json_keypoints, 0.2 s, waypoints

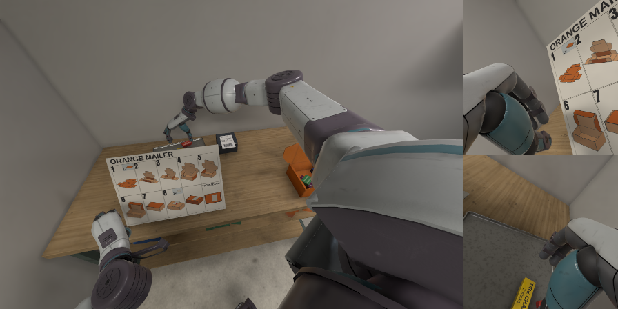R 846 -304 945, -1 0 -100, 63 78 0, 98, tips 21 -1 154, 30 117 155, 6 117 155. L 534 93 982, 61 6 -79, -79 -7 -61, 13, tips 21 -42 153, 30 -75 154, 6 -75 154. Base. Head -42 45. Camera 123 -55 1523, 53 -47 -71, -67 -74 0
{"right": {"points": [846.4, -304.3, 1065.5, 808.4, -349.9, 945.6, 882.7, -258.1, 945.3], "thumb": [21.4, -1.3, 153.6], "index": [29.7, 117.2, 154.8], "middle": [6.0, 117.2, 154.9]}, "left": {"points": [461.2, 84.9, 1076.8, 521.6, 91.3, 972.0, 547.3, 93.7, 992.1], "thumb": [21.3, -41.5, 153.5], "index": [30.0, -74.7, 154.5], "middle": [6.3, -74.5, 154.5]}, "base": [0.0, 0.0, 0.000], "head": [-0.732, 0.784]}

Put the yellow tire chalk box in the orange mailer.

{"right": {"points": [848.7, -306.2, 1047.5, 810.6, -351.9, 927.7, 885.0, -260.2, 927.3], "thumb": [21.5, -1.3, 153.6], "index": [29.7, 117.4, 154.8], "middle": [6.0, 117.3, 154.9]}, "left": {"points": [461.4, 85.1, 1076.5, 521.8, 91.5, 971.7, 547.5, 93.9, 991.8], "thumb": [21.3, -41.4, 153.5], "index": [30.0, -74.6, 153.8]}, "base": [0.1, 0.1, 0.000], "head": [-0.730, 0.784]}
